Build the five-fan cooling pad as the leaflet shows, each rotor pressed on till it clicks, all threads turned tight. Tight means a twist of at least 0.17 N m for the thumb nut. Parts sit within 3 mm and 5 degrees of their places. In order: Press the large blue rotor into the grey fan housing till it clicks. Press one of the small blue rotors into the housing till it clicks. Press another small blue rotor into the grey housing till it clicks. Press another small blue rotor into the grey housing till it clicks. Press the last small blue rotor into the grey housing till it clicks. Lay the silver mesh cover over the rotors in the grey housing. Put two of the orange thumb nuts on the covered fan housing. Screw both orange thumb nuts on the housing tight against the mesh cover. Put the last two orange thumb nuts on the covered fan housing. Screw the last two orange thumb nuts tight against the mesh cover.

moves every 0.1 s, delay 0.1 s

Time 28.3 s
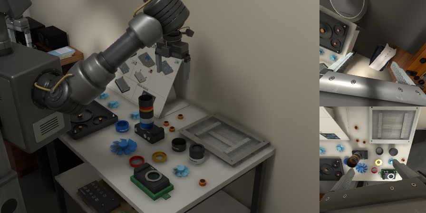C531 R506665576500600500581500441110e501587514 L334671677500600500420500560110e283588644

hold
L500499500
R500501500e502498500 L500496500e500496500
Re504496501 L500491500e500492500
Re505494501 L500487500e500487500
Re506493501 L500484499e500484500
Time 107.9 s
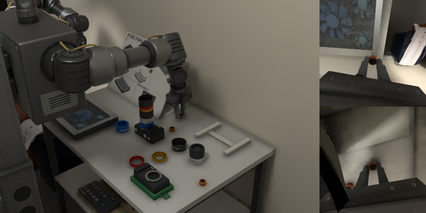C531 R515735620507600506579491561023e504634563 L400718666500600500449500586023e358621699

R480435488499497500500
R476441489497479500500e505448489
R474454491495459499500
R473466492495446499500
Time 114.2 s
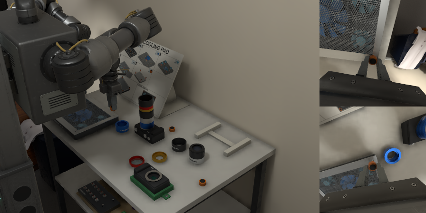C531 R442719614500600500555500417023e482617581 L400728666500600500443500582023e360628699

R500498500
R499504500
R500504500
R500502500
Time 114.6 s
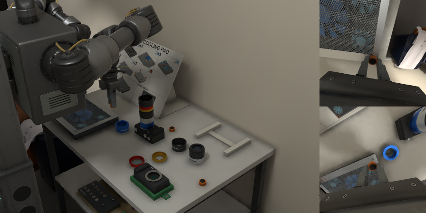C531 R442717614500600500548500412023e483616581 L400728666500600500443500582023e360628699

hold
hold
R501508500500494500500
R502516500500487500500
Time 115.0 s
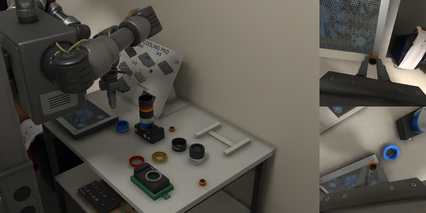C531 R442718614500600500549500413023e483617581 L400728666500600500443500582023e360628699

R502520500500483500500
R501517501500483500500
R500514500500489500500
R500510500
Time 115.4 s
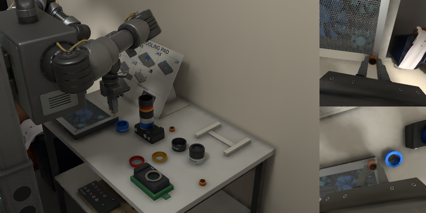C531 R443725614500600500566500425023e482620582 L400728666500600500443500582023e360628699

R500508500
R500505500
R500504500
R500504500
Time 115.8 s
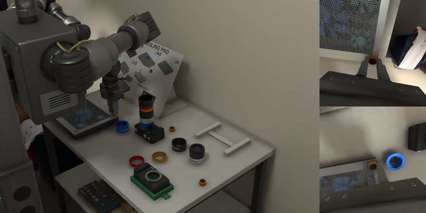C531 R443727614500600500567500426023e481622582 L400728666500600500443500582023e360628699

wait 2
R500502500
R500500500
R500499500
R500497500
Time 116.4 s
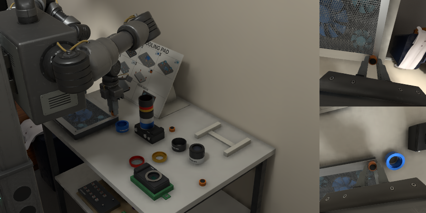C531 R443727614500600500567500426023e481622582 L400728666500600500443500582023e360628699

R500496499
hold
hold
hold
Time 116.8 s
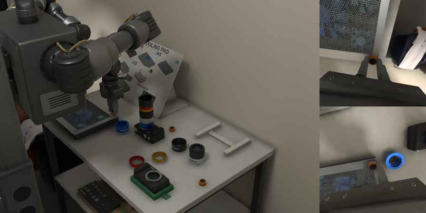C531 R443726614500600500567500426023e481621582 L400728666500600500443500582023e360628699

R500488501500509500500
R500477500500517500500
R500472500500519500500
R500478500500514500500
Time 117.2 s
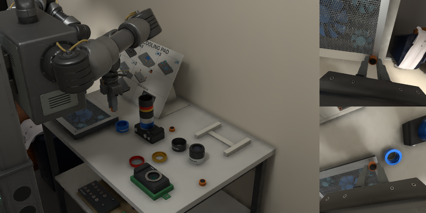C531 R443720614500600500556500417023e482619581 L400728666500600500443500582023e360628699

R499489500500508500500
R500499500
R500504500
R500504500
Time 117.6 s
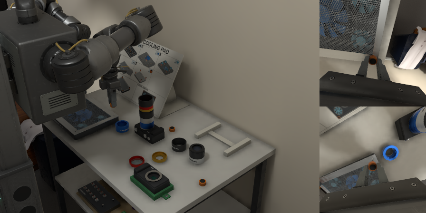C531 R442717614500600500548500412023e483616581 L400728666500600500443500582023e360628699

hold
R500501500
hold
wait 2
R500508500500493500500
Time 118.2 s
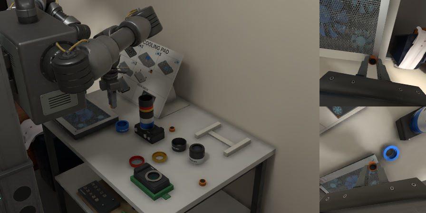C531 R442718614500600500548500412023e483617581 L400728666500600500443500582023e360628699

R501515500500487500500
R501520500500483500500
R500518500501483500500
R500514500500489500500
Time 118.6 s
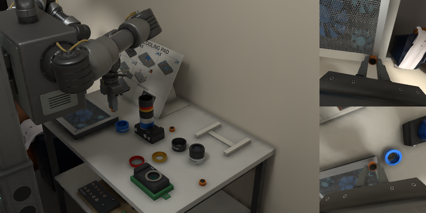C531 R443723614500600500562500421023e482619581 L400728666500600500443500582023e360628699

R500510500500495500500
R501507500
R500506500
R500504500
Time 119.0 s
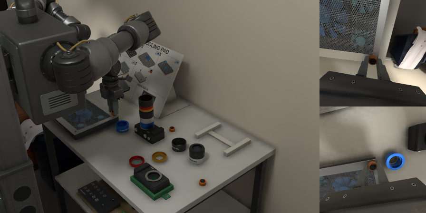C531 R443727614500600500567500426023e481622582 L400728666500600500443500582023e360628699

R500504500
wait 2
R500502500
R500500500
R500498500
R500497500
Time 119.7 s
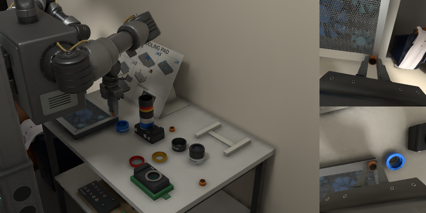C531 R443727614500600500567500426023e481622582 L400728666500600500443500582023e360628699

R500496499
hold
hold
hold
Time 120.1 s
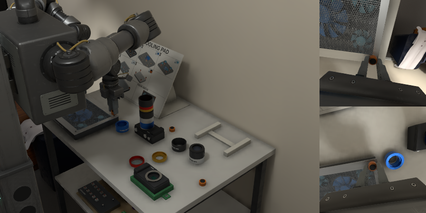C531 R443726614500600500567500426023e481621582 L400728666500600500443500582023e360628699

R500488500500509500500
R499477500500518500500
R500473500500520500500
R500479500500514500500
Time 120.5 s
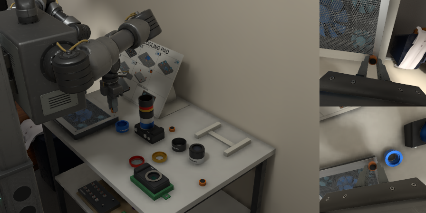C531 R443722614500600500559500419023e482619581 L400728666500600500443500582023e360628699

R500489501500507500500
R500498500
R499504500
R500504500
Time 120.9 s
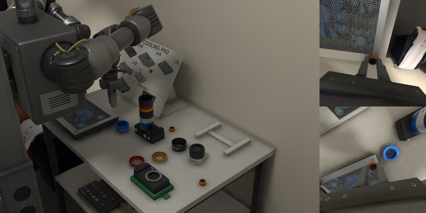C531 R443716614500600500548500412023e483616581 L400728666500600500443500582023e360628699

R500502500
hold
hold
R500508500500494500500
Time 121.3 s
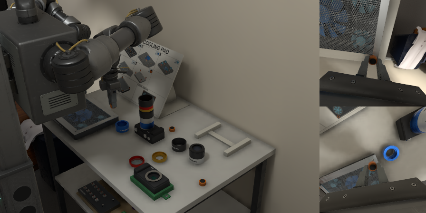C531 R442718614500600500548500412023e483617581 L400728666500600500443500582023e360628699

R500516500500487500500
R500520500500483500500
R500518500500483500500
R500514500500489500500
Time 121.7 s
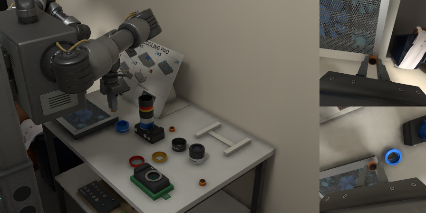C531 R442723614500600500561500421023e482619582 L400728666500600500443500582023e360628699

R500511500
R500508500
R500505499
R500503500
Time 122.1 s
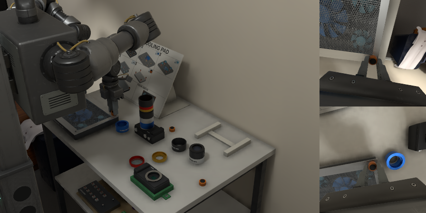C531 R442727614500600500567500425023e481622582 L400728666500600500443500582023e360628699

R500504500
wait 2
R500503500
R500501500
R500499500
R500497500
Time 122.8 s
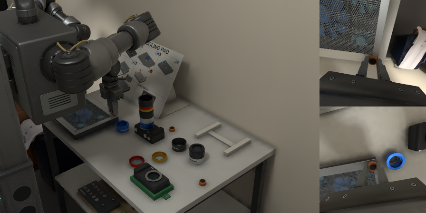C531 R442727614500600500567500425023e481622582 L400728666500600500443500582023e360628699

R500496500
hold
hold
hold
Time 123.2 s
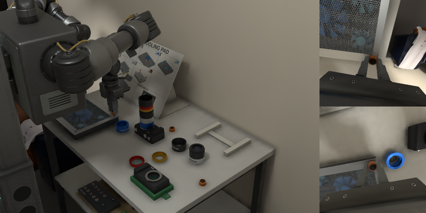C531 R442726614500600500567500425023e481621582 L400728666500600500443500582023e360628699

R500488499500509500500
R500477499500517500500
R500473500500519500500
R500478500500514500500
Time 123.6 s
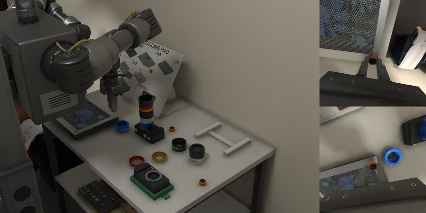C531 R442720614500600500556500417023e482619581 L400728666500600500443500582023e360628699

hold
R500499500
R500504500
R500504500
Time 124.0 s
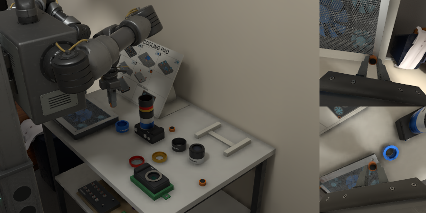C531 R442717614500600500548500412023e483616581 L400728666500600500443500582023e360628699

R500502500
hold
hold
hold
R500508500500494500500
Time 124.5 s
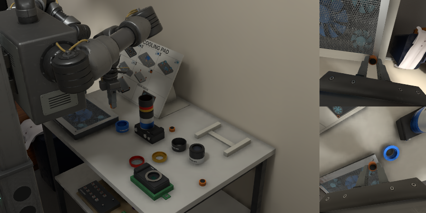C531 R442718614500600500548500412023e483617581 L400728666500600500443500582023e360628699

R500515500500487500500
R501519500500483500500
R500518500500484500500
R501515499500489500500
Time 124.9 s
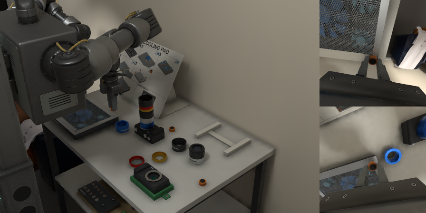C531 R442722614500600500559500420023e482619582 L400728666500600500443500582023e360628699

R500511500
R500507500
R500505500
R500504499
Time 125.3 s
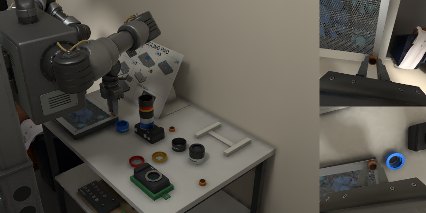C531 R442727614500600500567500426023e481622582 L400728666500600500443500582023e360628699

R500503500
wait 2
R500501500
R500499500
R500497500
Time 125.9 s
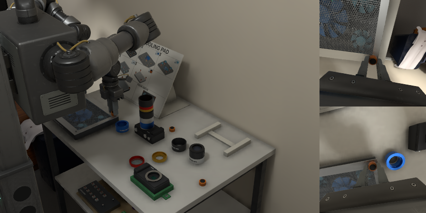C531 R442727614500600500567500426023e481622582 L400728666500600500443500582023e360628699

R500496500
R500496500
R500497500
hold
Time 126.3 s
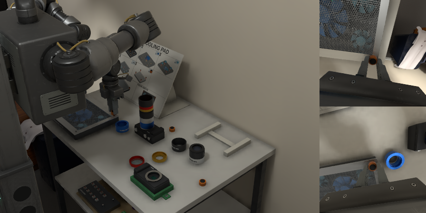C531 R442726614500600500567500426023e481622582 L400728666500600500443500582023e360628699

hold
hold
R500489499500509500500
R499478499500518500500
R500473500500519500500
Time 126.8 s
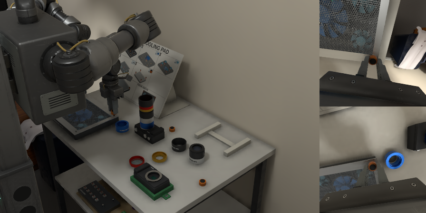C531 R442725614500600500565500424023e482621582 L400728666500600500443500582023e360628699

R500478500500514500500
R500489500500507500500
R500499500
R499504500
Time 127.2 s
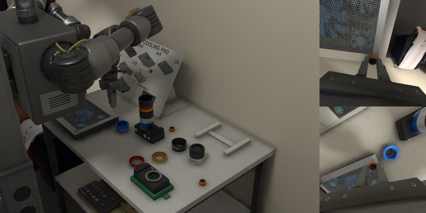C531 R442716614500600500548500412023e483616581 L400728666500600500443500582023e360628699

R499504500
R500502500
hold
hold
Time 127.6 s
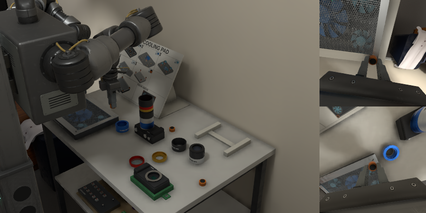C531 R442718614500600500548500412023e483617581 L400728666500600500443500582023e360628699

hold
R501508500500494500500
R501515500500487500500
R501519500500483500500
R500517501500483500500
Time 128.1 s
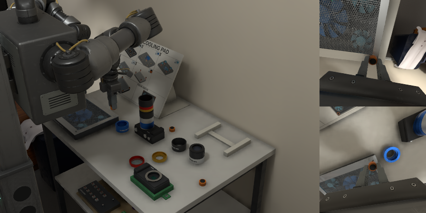C531 R443720614500600500554500416023e483618581 L400728666500600500443500582023e360628699

R501514500500489500500
R500511500
R500508500
R500505500
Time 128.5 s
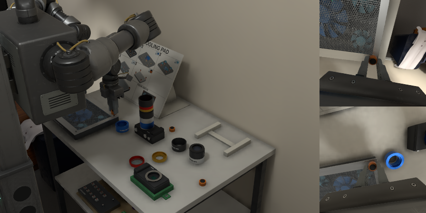C531 R443726614500600500567500426023e481622582 L400728666500600500443500582023e360628699

R500503500
R501503500
hold
hold
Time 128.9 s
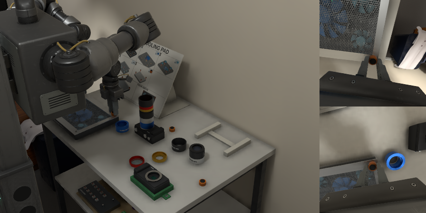C531 R443727614500600500567500426023e481622582 L400728666500600500443500582023e360628699

R500501500
R500499500
R500497500
R500496500
R500495500
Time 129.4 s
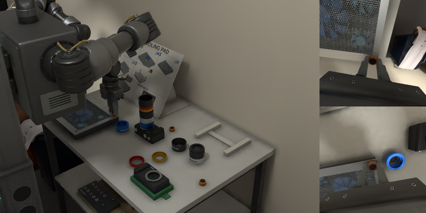C531 R443727614500600500567500426023e481622582 L400728666500600500443500582023e360628699

R501495500
hold
hold
hold
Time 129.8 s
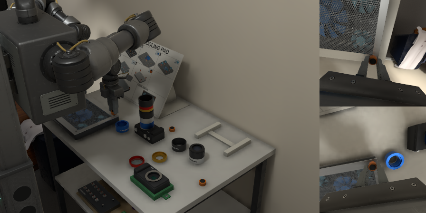C531 R443726614500600500567500426023e481621582 L400728666500600500443500582023e360628699

R499489499500509500500
R499478499500517500500
R500473500500519500500
R500478500500514500500
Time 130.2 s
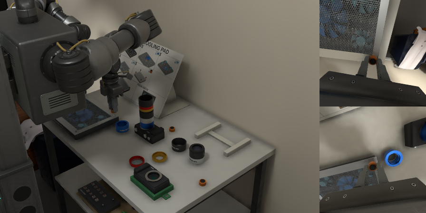C531 R443722614500600500559500419023e482619581 L400728666500600500443500582023e360628699

R499489500
R500499500500503500500
R500504500
R500504500
